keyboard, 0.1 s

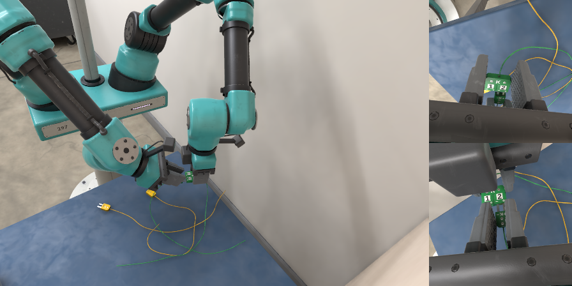R -28 573 458, 81 57 17, 21 -1 -98, 15. L 28 581 479, 0 100 0, 21 0 -98, 32. Camera 1486, 8 69 72, 99 -12 0

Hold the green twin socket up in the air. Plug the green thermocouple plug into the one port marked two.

R> d2 x7 L> x10
